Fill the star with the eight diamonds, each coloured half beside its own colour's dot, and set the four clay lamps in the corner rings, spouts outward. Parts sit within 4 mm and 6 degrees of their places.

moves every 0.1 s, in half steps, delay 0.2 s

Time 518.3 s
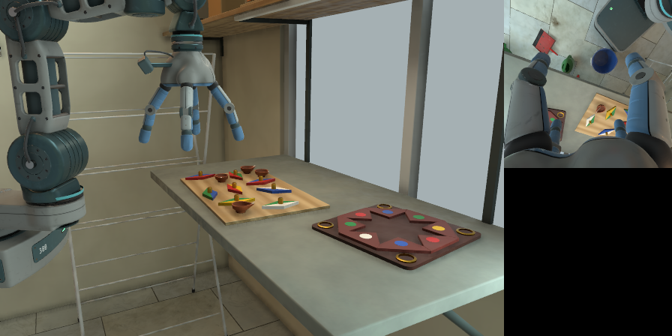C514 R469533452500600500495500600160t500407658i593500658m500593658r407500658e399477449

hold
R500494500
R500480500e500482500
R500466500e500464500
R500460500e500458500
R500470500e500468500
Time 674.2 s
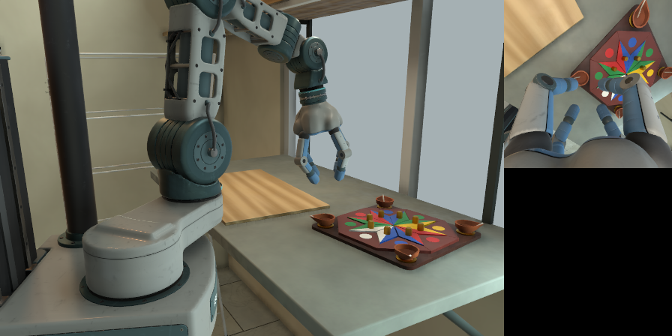C514 R541560475519598497556487418055t500463657i537500657m500537658r464500657e478470433

hold
hold
hold
hold
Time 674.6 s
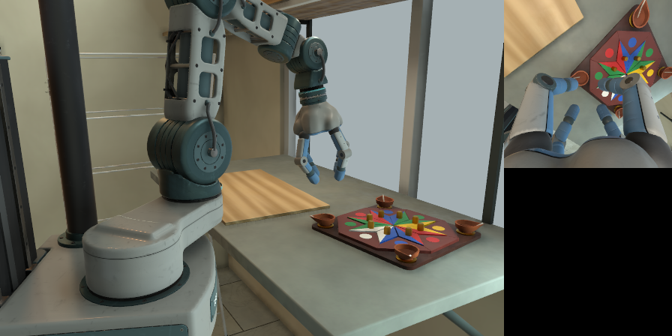C514 R541560475519598497556487418055t500463657i537500657m500537658r464500657e478470433

done
